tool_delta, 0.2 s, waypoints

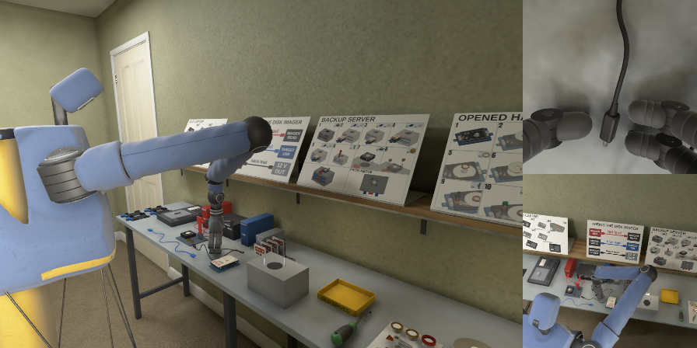R -224 613 1348, -3 100 1, -3 1 -100, 29, tips 0 -27 159, 15 25 160, -15 25 160. Base. Camera 621, 0 18 98, 100 3 0

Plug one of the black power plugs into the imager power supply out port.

R500499509500500500499t500501500i500500500m500500500 B500500500
